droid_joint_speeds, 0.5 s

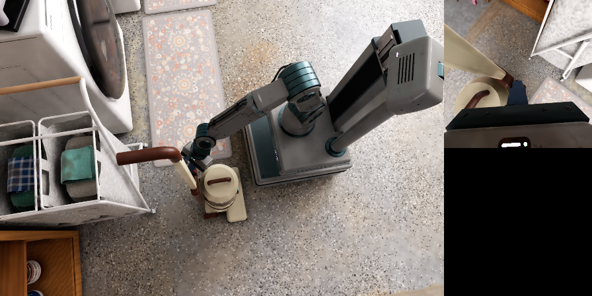R joints -27 15 -15 118 38 26 -58, 543 166 618, 36 30 -88, 65 -76 1, 0. Torso joints 117. Camera 461 410 1851, -4 -24 -97, -99 17 0

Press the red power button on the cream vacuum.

[-0.06, -0.08, -0.06, -0.06, -0.16, 0.11, 0.17, 1.00, 0.000]
